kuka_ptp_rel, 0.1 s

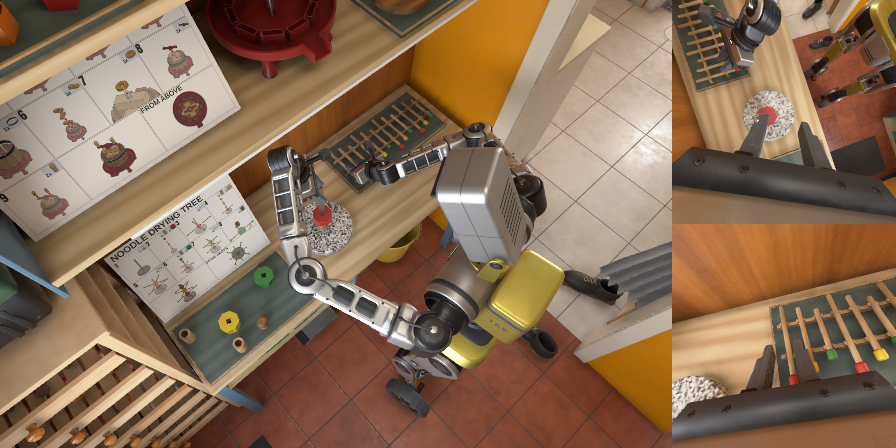R joints 60 40 -86 95 14 -65 -94, 582 -202 90, 75 -14 -64, -18 -98 0, 26. L joints 95 17 -76 59 -70 102 -83, 506 49 328, -24 -32 -91, -75 66 -3, 42. Torso joints 481. Base. Camera 41 527 1471, 29 -33 -90, -78 -62 -2

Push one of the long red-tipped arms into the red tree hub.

L: PTP_REL {A1 1.13, A2 -2.06, A3 -1.14, A4 -1.16, A5 -2.19, A6 1.36, A7 -6.06}
